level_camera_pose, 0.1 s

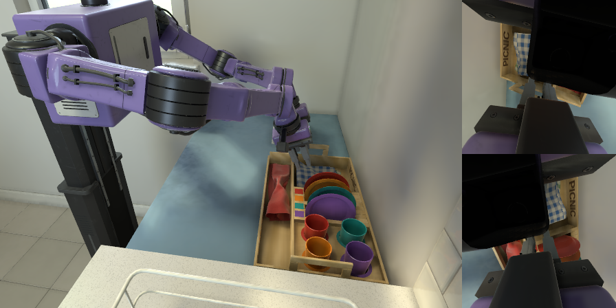R 194 469 689, 40 91 6, 91 -38 -17, 19. L 211 469 778, 35 91 -21, -91 39 17, 19. Base. Camera 1405, -1 54 84, 100 2 0
R548617422540591506591462483019 L553617444535591479409539517019 B500500500

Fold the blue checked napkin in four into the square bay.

R549615422536593507592466483019 L553614445531593480408534517019
